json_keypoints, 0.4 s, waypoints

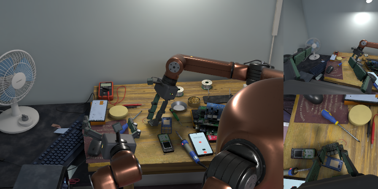R 684 -165 43, 15 37 -92, 93 -37 0, 40. L 532 236 347, 84 -53 -7, -53 -81 -27, 138. Camera -336 994 1230, 56 -60 -57, -74 -67 -2
{"right": {"points": [666.0, -209.4, 152.4, 656.1, -153.3, 42.6, 712.2, -175.8, 42.7]}, "left": {"points": [430.5, 300.3, 355.4, 490.1, 172.9, 326.0, 573.6, 300.1, 368.6]}}

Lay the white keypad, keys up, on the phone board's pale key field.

{"right": {"points": [628.9, -187.7, 176.2, 648.1, -135.1, 66.5, 683.8, -177.9, 66.4]}, "left": {"points": [430.3, 300.1, 355.8, 489.9, 172.8, 326.1, 573.4, 300.1, 368.5]}}
